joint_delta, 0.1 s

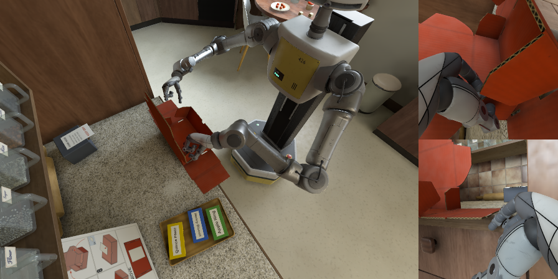R joints 3 55 -5 114 97 -26 0, 607 -316 866, 30 76 -57, 85 5 52, 51, tips 11 5 134, 16 97 135, 7 47 80, -11 43 71. L joints 49 37 -42 112 35 -60 -12, 726 65 950, 65 5 -76, -29 94 -19, 0, tips 19 -45 122, 20 -58 123, 7 -48 68, -11 -47 61. Torso joints 635. Base. Camera 845 402 1647, -29 -44 -85, -83 55 0

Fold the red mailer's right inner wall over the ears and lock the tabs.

R505522481535434525584500t500500500i500500500m500500500r500500499 L498499499496500503499500t506475487i505523484r500500500 B500500500
